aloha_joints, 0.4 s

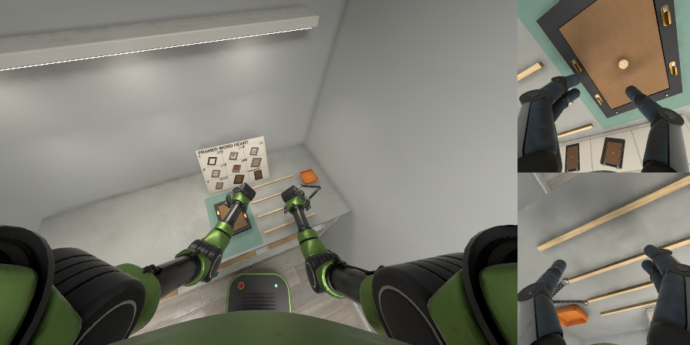R joints -9 6 72 -40 -81 -74, 506 -221 65, 9 2 -100, -5 100 2, 111, tips 0 -65 146, 12 64 147, -12 63 146. L joints -21 12 65 -39 -85 -73, 512 126 68, 2 -2 -100, 18 98 -2, 65, tips 0 41 146, 12 -40 147, -12 -42 147. Torso joints 845. Base. Head 0 55. Camera 106 -1 1018, 57 0 -82, 0 -100 0
[-0.369, 0.218, 1.126, -0.675, -1.491, -1.272, 0.51, 0.000, 0.041, 0.146, 0.012, -0.040, 0.147, -0.012, -0.042, 0.147, -0.163, 0.109, 1.258, -0.697, -1.415, -1.293, 0.88, 0.000, -0.065, 0.146, 0.012, 0.064, 0.147, -0.012, 0.063, 0.146, 0.845, 0.000, 0.000, 0.000, -0.002, 0.959]

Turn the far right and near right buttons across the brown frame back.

[-0.399, 0.203, 1.152, -0.703, -1.306, -1.525, 0.48, 0.000, 0.040, 0.146, 0.012, -0.039, 0.147, -0.012, -0.039, 0.147, -0.162, 0.109, 1.258, -0.697, -1.415, -1.293, 0.88, 0.000, -0.065, 0.146, 0.012, 0.064, 0.147, -0.012, 0.063, 0.146, 0.845, 0.000, 0.000, 0.000, -0.002, 0.959]
